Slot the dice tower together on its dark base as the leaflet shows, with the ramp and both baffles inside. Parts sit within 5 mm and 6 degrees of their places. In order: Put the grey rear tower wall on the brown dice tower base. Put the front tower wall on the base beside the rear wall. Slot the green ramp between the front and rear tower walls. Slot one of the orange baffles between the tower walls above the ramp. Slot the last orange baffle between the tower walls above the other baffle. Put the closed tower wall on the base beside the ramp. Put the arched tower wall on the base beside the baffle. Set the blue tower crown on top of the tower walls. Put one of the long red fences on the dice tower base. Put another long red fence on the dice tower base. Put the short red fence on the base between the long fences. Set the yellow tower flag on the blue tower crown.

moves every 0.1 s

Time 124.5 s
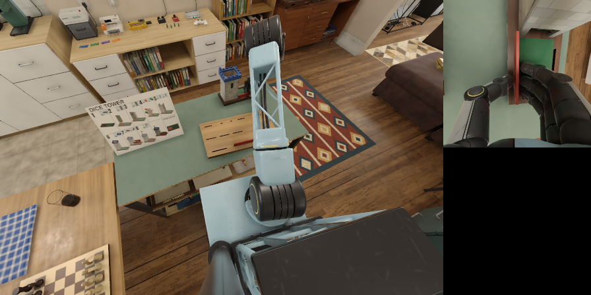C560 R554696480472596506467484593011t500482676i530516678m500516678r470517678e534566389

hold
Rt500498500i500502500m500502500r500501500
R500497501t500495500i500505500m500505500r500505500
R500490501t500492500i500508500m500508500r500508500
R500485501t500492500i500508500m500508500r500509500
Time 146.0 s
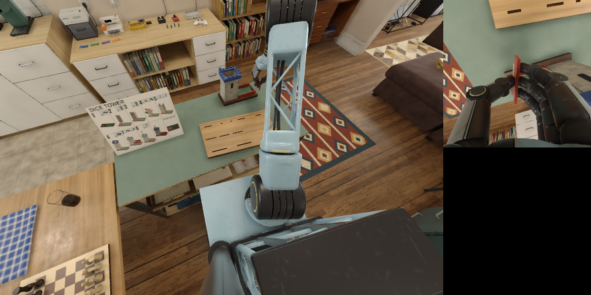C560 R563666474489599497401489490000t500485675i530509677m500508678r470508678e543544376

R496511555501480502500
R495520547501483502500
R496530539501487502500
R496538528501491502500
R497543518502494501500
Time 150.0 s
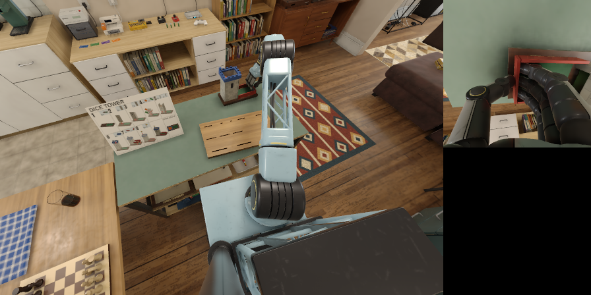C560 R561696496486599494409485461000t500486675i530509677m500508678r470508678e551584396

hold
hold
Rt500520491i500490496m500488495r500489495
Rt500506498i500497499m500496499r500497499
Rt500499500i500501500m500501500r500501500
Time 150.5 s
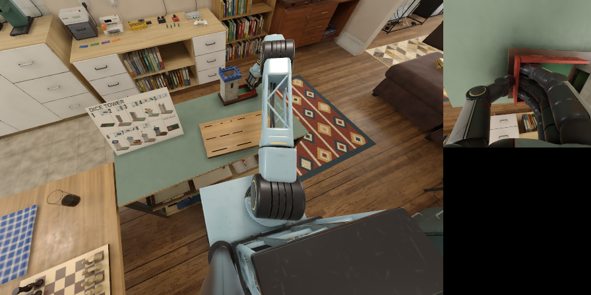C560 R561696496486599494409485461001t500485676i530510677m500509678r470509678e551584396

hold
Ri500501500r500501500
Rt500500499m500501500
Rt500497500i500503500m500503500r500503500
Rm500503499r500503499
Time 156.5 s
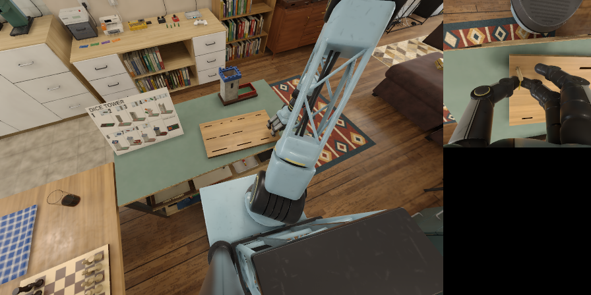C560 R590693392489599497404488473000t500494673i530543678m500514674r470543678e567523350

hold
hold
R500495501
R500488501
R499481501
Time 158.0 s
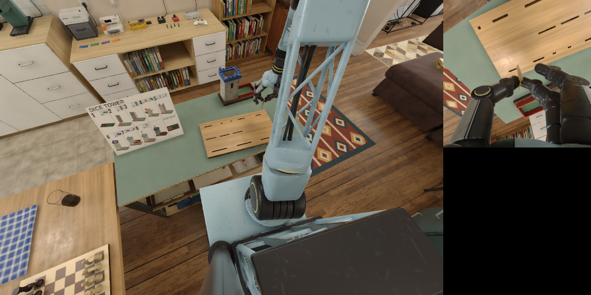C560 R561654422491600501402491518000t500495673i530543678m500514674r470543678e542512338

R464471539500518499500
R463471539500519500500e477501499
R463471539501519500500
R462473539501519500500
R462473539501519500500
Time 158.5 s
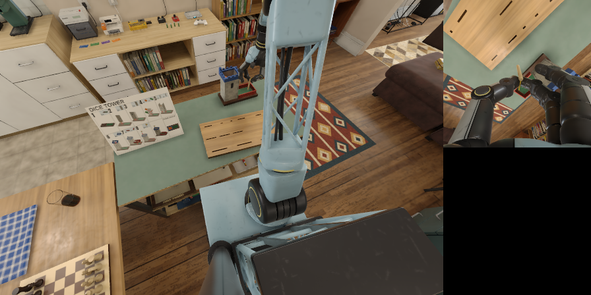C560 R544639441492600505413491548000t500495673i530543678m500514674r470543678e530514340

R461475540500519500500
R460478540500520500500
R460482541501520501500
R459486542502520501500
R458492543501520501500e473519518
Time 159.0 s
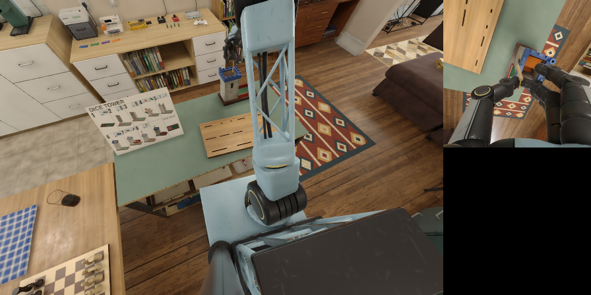C560 R520626465494599508440490579000t500495673i530543678m500514674r470543678e518522349

R457499542501519501500
R461508539501516501500
R469513533502513501500
R480514523502509501500
R488511513501505500500
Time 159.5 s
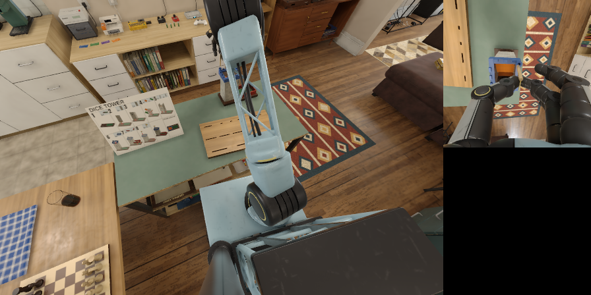C561 R503630481496599511462489592000t500495673i530543678m500514674r470543678e506536362

R496507506
hold
hold
hold
hold
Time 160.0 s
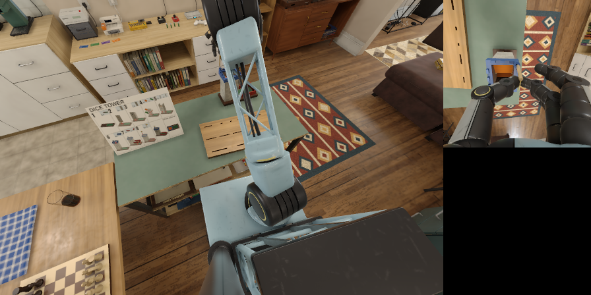C560 R502630482496599511462488592000t500495673i530543678m500514674r470543678e505538363

hold
hold
R500503502
R500505503498500498500
R501506504496501497500
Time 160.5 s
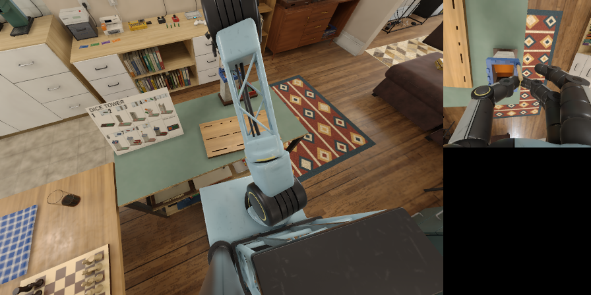C560 R503631482497600509462490592000t500495673i530543678m500514674r470543678e505539364

R500508504
R500508502499500499500
R500506501
R499507501
R499508502
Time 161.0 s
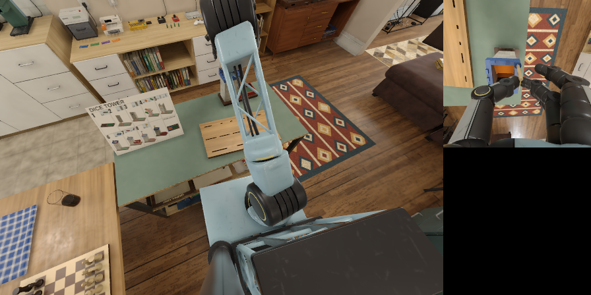C561 R503634482499600508462493592000t500495673i530543678m500514674r470543678e504541366

R500507501
R500506501
R500506501
R500507501
R500507501
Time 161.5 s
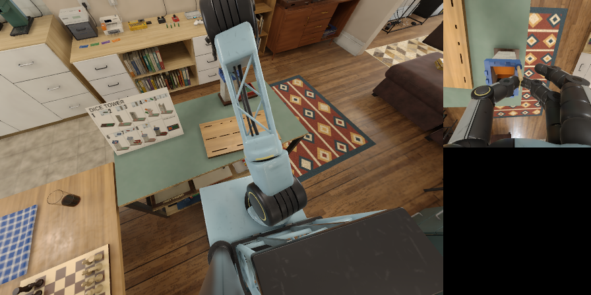C560 R503637482499600508462493592000t500495673i530543678m500514674r470543678e504542366

R500507502
R499506502
R499506502
R500506501
R500505501
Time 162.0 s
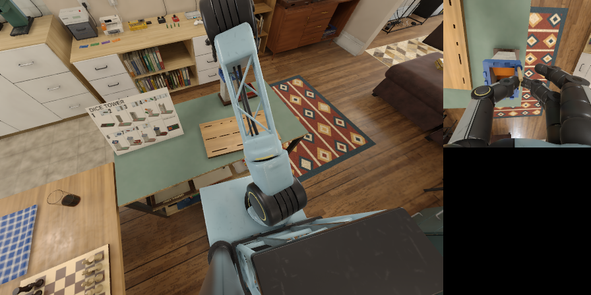C560 R503639483499600508462492592000t500495673i530543678m500514674r470543678e504543367

R500502501
hold
hold
hold
R499502502
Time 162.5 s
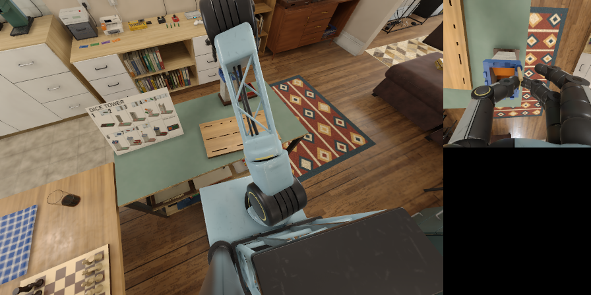C560 R503639482499600508462492592000t500495673i530543678m500514674r470543678e504542367

hold
Rt500490502m500509499
R500502501t500484503m500507498
Rt500479504m500508498
Rt500488502m500507501
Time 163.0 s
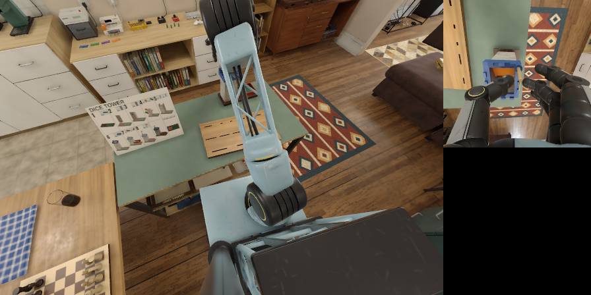C560 R503639482499600508462492592019t500479676i530543678m500521672r470543678e504543367

Rt500499500m500500503
Rt500505499m500495502
Rm500495502
Rm500498502
Rt500502500m500501503
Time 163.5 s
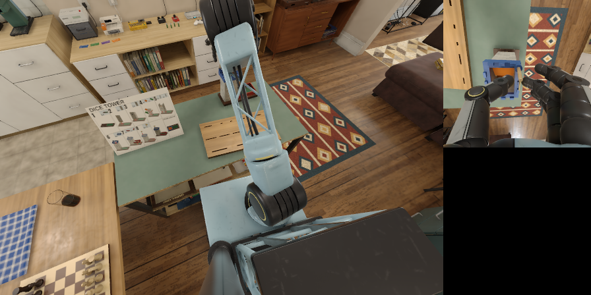C560 R503639482499600508462492592014t500482676i530543678m500519676r470543678e504542367

hold
hold
hold
R500496501t500488500i500485500m500507500r500485500
R500489501t500484500i500488500m500510500r500488500
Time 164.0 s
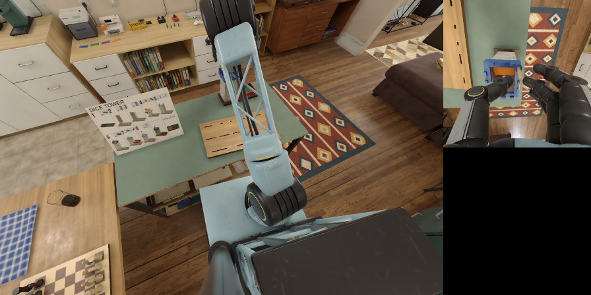C561 R503637482499600508462492592023t500478676i530536678m500524678r470536678e504542366

R500482501t500482500i500495500m500513500r500495500
R501477500t500485499i500505500m500512500r500505500
R502468492t500487499i500509500m500512500r500509500
R503459484t500490500i500508500m500509500r500508500
R503458480
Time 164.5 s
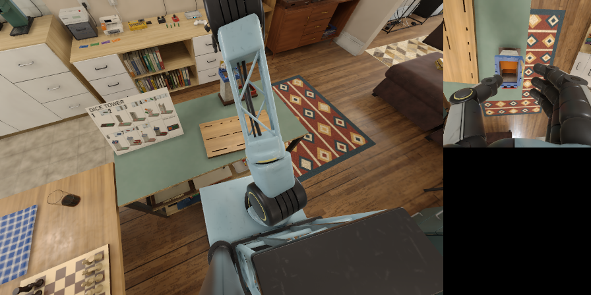C560 R504619477499600508462492592060t500458676i530541678m500541678r470540678e506535361

R503465482r500503500
R502476489
R501485495i500501500
R500494500
hold
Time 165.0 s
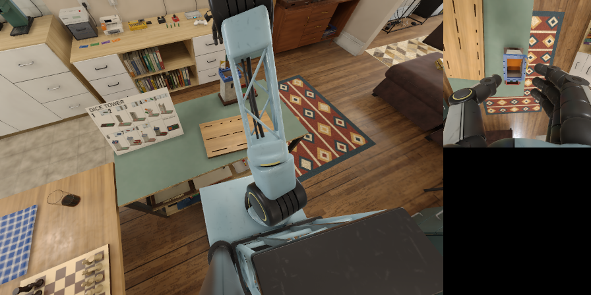C560 R505609473499600508462492592063t500456676i530542678m500542678r470542678e508528354

R499502502
hold
hold
hold
hold
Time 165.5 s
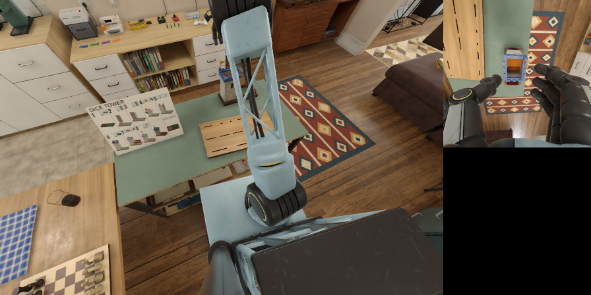C560 R505609473499600508462492592063t500456676i530542678m500542678r470542678e508529354

hold
hold
hold
hold
hold
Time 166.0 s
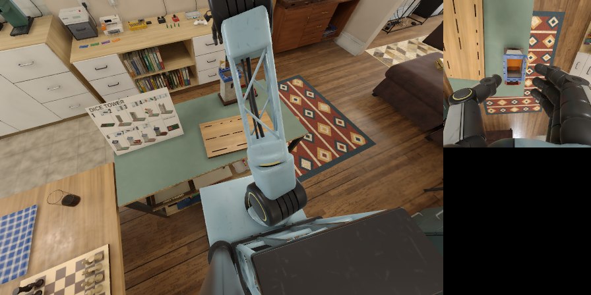C560 R505609473499600508462492592063t500456676i530542678m500542678r470542678e508529354

hold
hold
hold
hold
hold
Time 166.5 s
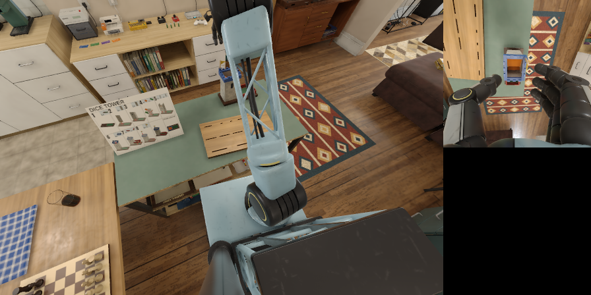C560 R505609473499600508462492592063t500456676i530542678m500542678r470542678e508529354

done
